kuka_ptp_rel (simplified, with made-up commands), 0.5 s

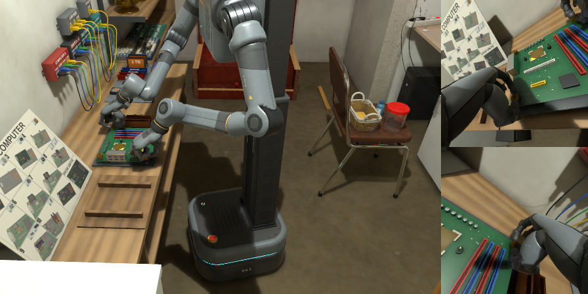R joints 21 30 -65 95 -6 -76 93, 506 -82 30, 0 0 -100, 94 -34 0, 6, tips 16 30 107, 25 61 109, 6 44 68, -13 40 60. L joints -10 40 -51 115 -20 -62 72, 392 154 31, 0 1 -100, -100 -10 -1, 6, tips 17 -30 107, 25 -61 108, 6 -44 66, -13 -40 59. Torso joints 762. Base. Camera 366 1248 872, -18 -78 -60, -97 23 0

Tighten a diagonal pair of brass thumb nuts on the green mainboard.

R: PTP_REL {A1 0.70, A2 -18.36, A3 9.47, A4 -15.62, A5 -1.89, A6 -23.33, A7 25.13}
R: GRIP(5.4)
R: SET_thumb({thumb_x -0.9, thumb_y -5.4, thumb_z 2.0})
R: SET_index({index_x 0.0, index_y 4.8, index_z 2.2})
R: SET_middle({middle_x 0.0, middle_y 0.3, middle_z 0.5})
R: SET_ring({ring_x -0.1, ring_y 1.8, ring_z 1.4})
L: PTP_REL {A1 16.90, A2 20.28, A3 -12.73, A4 1.57, A5 26.40, A6 27.23, A7 -29.92}
L: GRIP(4.8)
L: SET_thumb({thumb_x -0.1, thumb_y 3.9, thumb_z 1.3})
L: SET_index({index_x 0.1, index_y -3.4, index_z 1.7})
L: SET_middle({middle_x 0.0, middle_y -1.0, middle_z 0.4})
L: SET_ring({ring_x -0.2, ring_y -0.9, ring_z 1.2})
